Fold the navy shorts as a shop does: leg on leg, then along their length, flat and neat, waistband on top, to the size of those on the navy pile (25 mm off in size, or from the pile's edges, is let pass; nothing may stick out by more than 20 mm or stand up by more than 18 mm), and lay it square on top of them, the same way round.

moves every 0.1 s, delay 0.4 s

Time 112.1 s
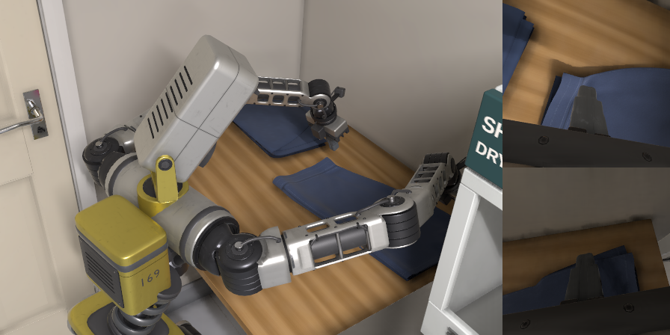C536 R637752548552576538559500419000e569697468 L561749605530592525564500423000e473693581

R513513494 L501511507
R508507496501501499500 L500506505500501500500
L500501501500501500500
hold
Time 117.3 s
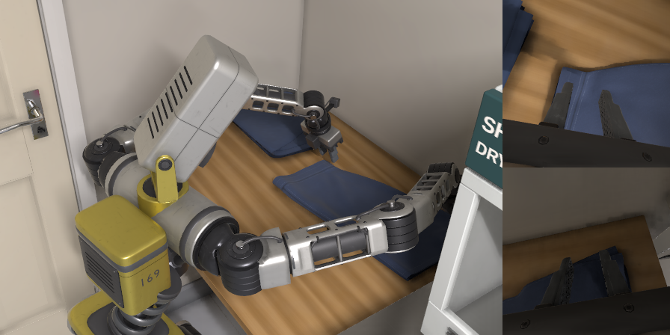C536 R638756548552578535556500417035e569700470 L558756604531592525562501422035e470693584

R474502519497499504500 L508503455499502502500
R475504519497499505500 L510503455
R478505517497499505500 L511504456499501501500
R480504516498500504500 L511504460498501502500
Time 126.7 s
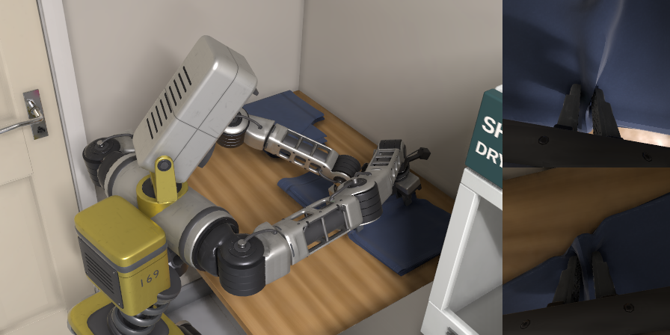C536 R607770572534591524558500418016e558706496 L570770546525595518558500418016e490700557

R500506500499500500493 L500506500499500501494
R500505500499500500493 L500505500499500501494
R500505500500500501495
R500506500500500501495
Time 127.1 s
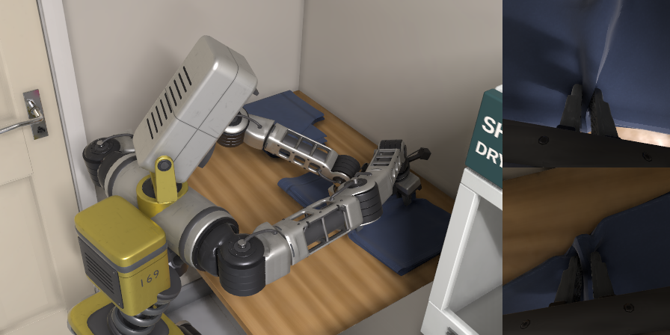C536 R607770572534591524558500418014e558706495 L570770546526595518557500418013e489700557

R500506500500500501495
hold
hold
hold
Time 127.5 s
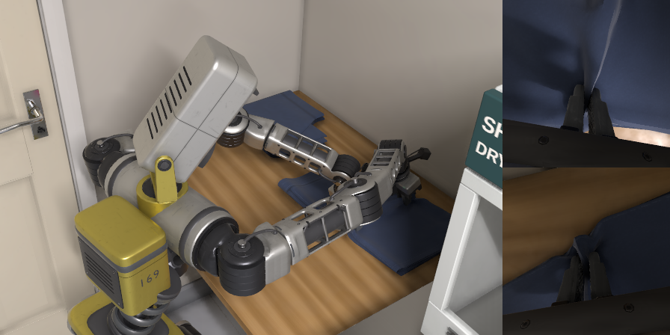C536 R607770572534591524558500418010e558706495 L570770546526595517557499418008e489700557

hold
hold
R500507500
hold
R500506500
L500506500
hold
hold
L499505500
R500507500
hold
L500506500
R500506500
hold
hold
hold
R500507500
hold
hold
hold
R500506500
hold
hold
R500507500
L500505500
hold
R500506500
L500506500
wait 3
R500507501
hold
R500506500
hold
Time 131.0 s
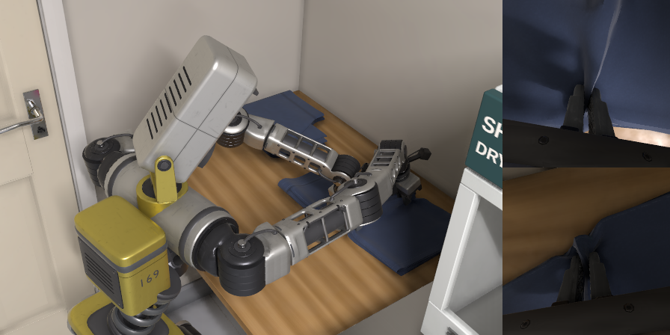C536 R607770572534591524558501418010e558707495 L570770546526595517557499418008e489700557

R500507500
hold
L500505500
hold
L500506500
hold
R500506500
hold
R500507500
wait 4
R500505500 L500504500
R500500500e499496501 L500499500e500495500
R500492500e499488501 L500491500e500487500
R500483500e499481501 L500482500e500480500
R500475500e500476500 L499475500e500476500
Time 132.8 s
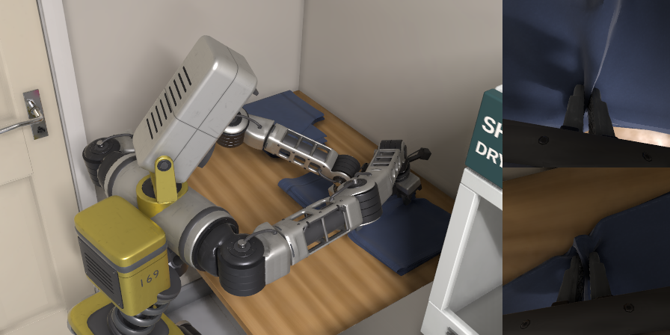C536 R607770572534591524558501418010e558707495 L570770546526595518557500418008e489700557

R500473500e500476499 L500474500e499476500
R500479500e500481500 L500479500e500481500
R500481500e500482500 L500481500e500482501
R500480500e500480500 L500480500e500480501
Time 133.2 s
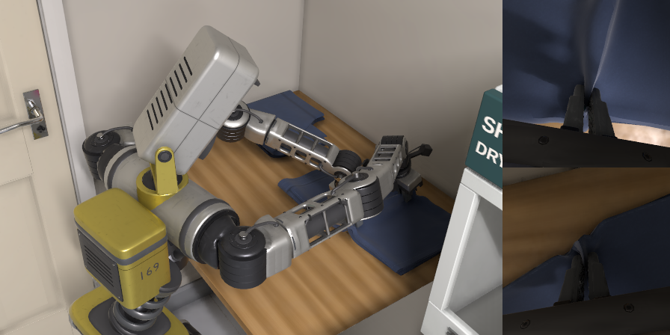C536 R607766572533591524558501418007e558702496 L570765547525595517557500418008e490695557

R500478500e500478500 L500478500e500478500
R500479499e500479500 L500479500e500478500
R500479500e500479500 L500479500e500479500
R500481500e500480501 L500480500e500480500
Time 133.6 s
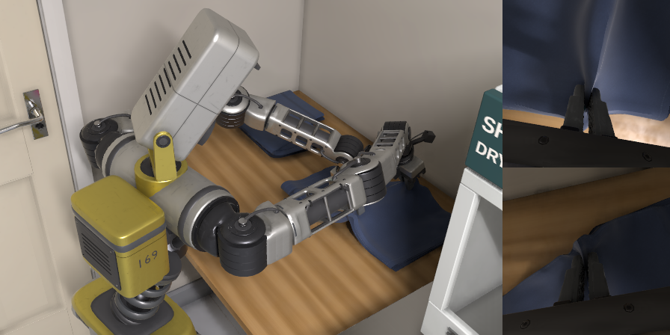C536 R607757572533591524558501418007e558692495 L570756546525595517557500418008e489686558

R500482500e499481501 L500482500e500481500
R500486500e499484501 L500486500e501484499
R500492500e499490501 L500493500e501490499
L500498500e500496500
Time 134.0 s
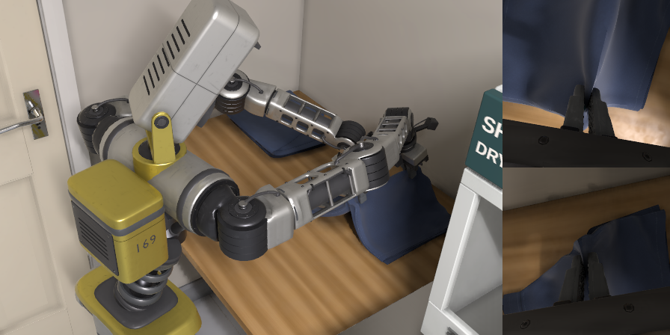C536 R607747572533591524558501418008e558683495 L570747547525595517557500418008e489676558

hold
hold
hold
R500498500 L500498500
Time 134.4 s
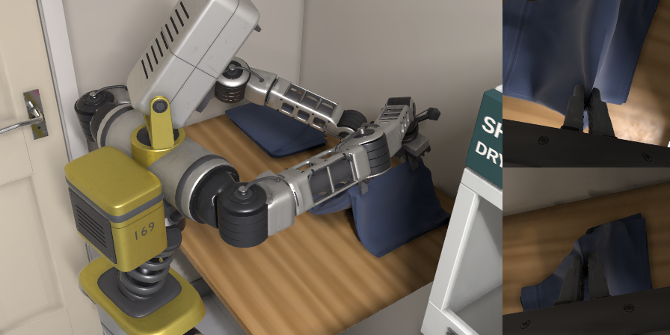C536 R607740572533591524558501418008e557676496 L570740547525595517557500418008e490669557

R500494500 L500494500501500500500
R500489500499500499500 L500489499
R500485500 L499486499
R499485501500500500500 L499486500
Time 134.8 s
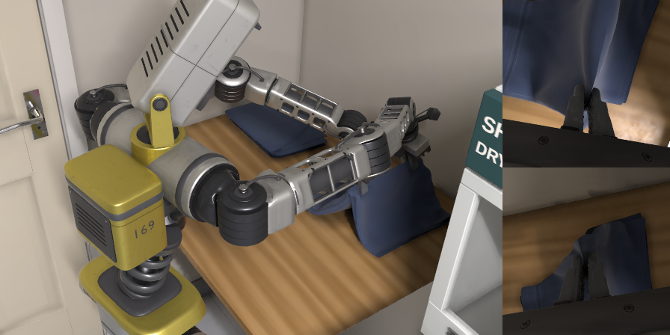C536 R607740572533591524558501418008e558676496 L570740547525595517557500418008e490669557

R499485500501501501500 L499486500
R500485500502501502500 L499485500
R500484500502500502500 L499484500501500501500
R499484500502500501500 L499483501
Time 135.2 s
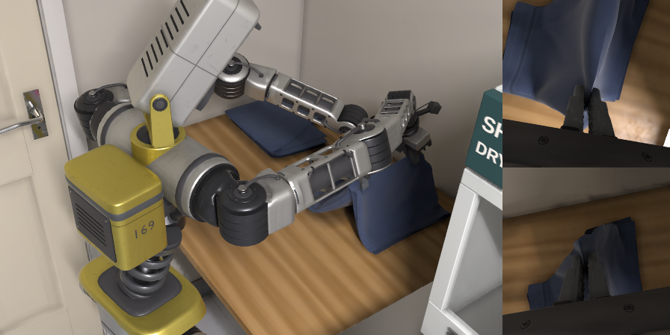C536 R607736572534591523558499418007e557673496 L570736546525595518557500418008e489667557

R499483501503500501500 L499483501
R498483501503500502500 L499483501501500500500
R498483501503501503500 L499483501
R498483501504501503500 L498484500501500501500
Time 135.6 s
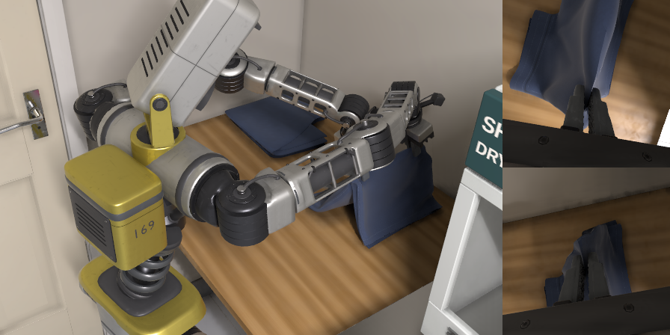C536 R607728573532591525557503418007e558670494 L570728547524595519557501418008e489663557

R499484500504500503500 L498483501501501501500
R499483501504500503500 L498484501501501501500
R498484501505501503500 L498484501
R497485501505501503500 L497485502502500501500
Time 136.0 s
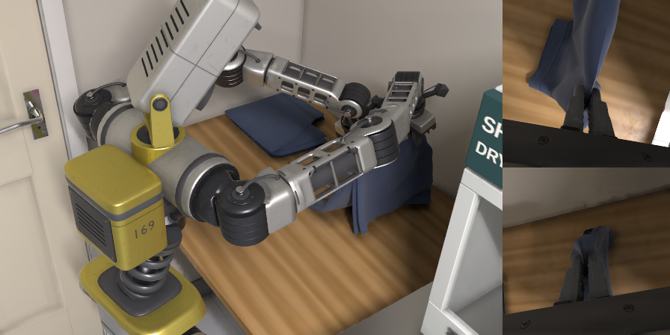C536 R606721573529591530556509418007e559666492 L569721547524595520557502418008e488659557

R497485501506501504500 L496485502502501501500
R497485502507501504500 L496485503502502501500
R495485504508501505500 L494486506502502501500
R494486506509502506500 L492486508502502501500
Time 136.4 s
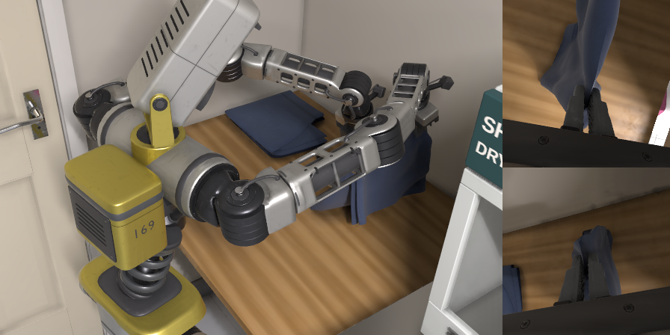C536 R605714573525590536555517418007e561664489 L568714547523595521557504418008e487656557

R492486508510503507500 L489486510502503501500
R490486508511504508500 L488486512502504502500
R489486510513504509500 L487486515503504502500
R489487510514504509500 L485487516503505502500
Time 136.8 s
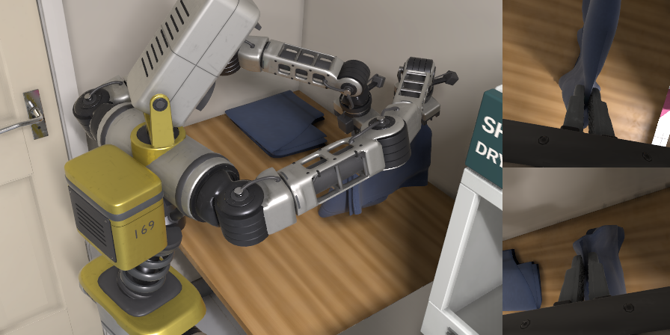C536 R604707575519587545552530420007e563662485 L566708549522595523554508417008e485652558

R489488512515504509500 L484488517503505502500
R488488513515504509500 L484489518503505502500
R488489512515504508500 L485490518504505502500
R488489512515504508500 L485491518504505502500
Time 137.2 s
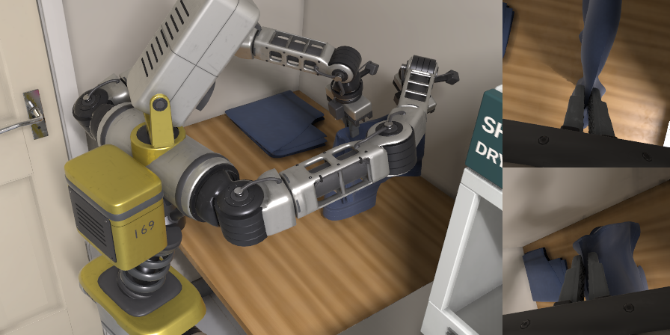C536 R599701579512580559543550424007e565662480 L561702555522594526549512414008e481647563

R489491512514504508500 L486491518504504502500
R489492512514504507500 L487493518503504502500
R489492513515503506500 L487494518503504502500
R489493514515502506500 L486494519504504502500
